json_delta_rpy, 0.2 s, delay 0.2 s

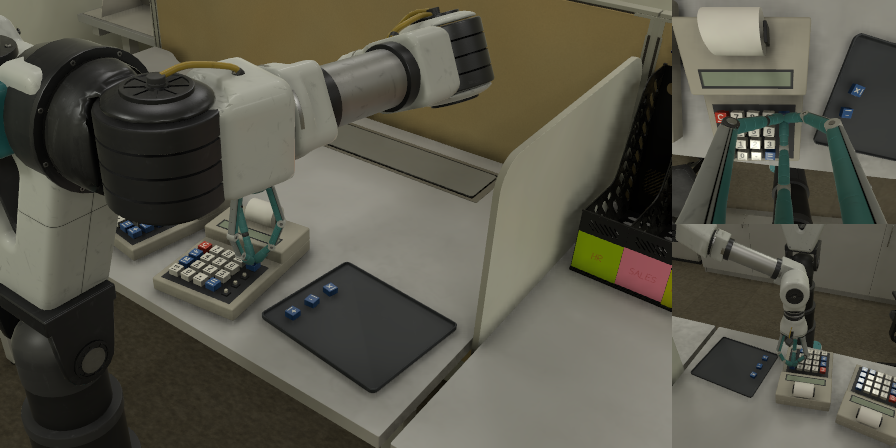R 423 83 58, 0 0 -100, -38 -92 0, 0, tips 0 -7 200, 6 3 200, -5 3 200. Camera -344 -670 821, 67 50 -55, 61 -79 1

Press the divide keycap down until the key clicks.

{"arm": {"position": {"x": 0.5, "y": 0.1, "z": -2.2}, "thumb": {"thumb_x": 0.0, "thumb_y": 1.7, "thumb_z": -1.5}, "index": {"index_x": -2.1, "index_y": -1.0, "index_z": -0.9}, "middle": {"middle_x": 2.1, "middle_y": -1.0, "middle_z": -0.9}}}
